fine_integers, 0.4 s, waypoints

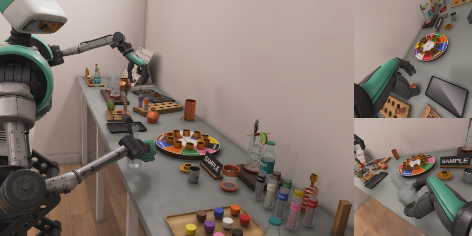R 420 -80 70, -19 80 -57, 97 23 0, 53, tips 16 11 124, 24 79 126, 7 78 125, -10 43 56, -22 42 51. L 520 359 239, 0 -1 -100, -82 57 -1, 40, tips 15 -19 124, 24 -75 125, 6 -75 125, -10 -40 66, -21 -39 60. Base. Camera 147 -1183 568, 34 89 -30, 94 -34 7
41983,-7958,7016,-14147,-17907,-7348,5269,1617,1052,12438,2441,7851,12562,657,7791,12491,-1015,4344,5575,-2210,4230,5080,51983,35897,23915,14461,-27797,165,4030,1518,-1936,12404,2382,-7458,12537,643,-7474,12546,-986,-4031,6626,-2117,-3893,6002,0,0,0

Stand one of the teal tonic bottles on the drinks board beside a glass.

41989,-8035,6862,-14168,-17895,-7313,6987,1463,159,12342,2404,9043,12464,634,8940,12490,-1015,4344,5875,-2110,4030,5480,52029,35878,23924,14461,-27797,154,3997,1478,-1870,12413,2381,-7434,12539,641,-7438,12515,-987,-4031,6627,-2049,-3900,5935,8,-25,-4
